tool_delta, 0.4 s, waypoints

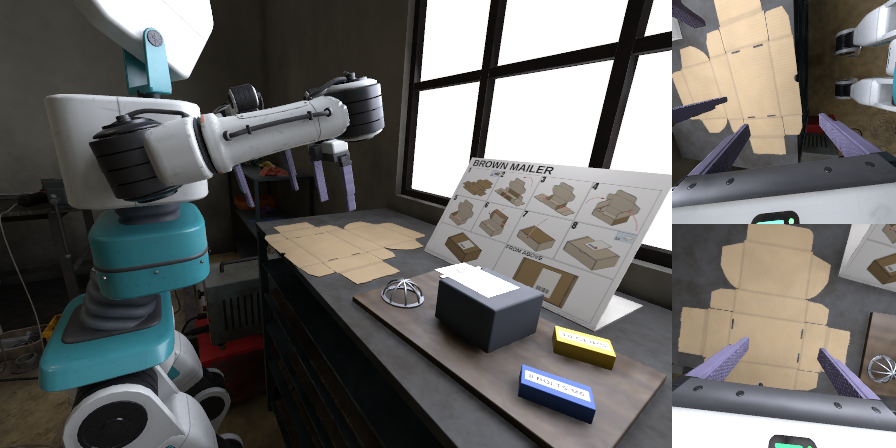R 3 177 832, 18 98 11, 54 0 -84, 128. L -177 167 870, 22 97 14, -82 26 -51, 128. Base. Camera 324, 0 28 96, 100 -1 0

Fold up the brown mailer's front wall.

R490499570500500500467 L499515568500500500460
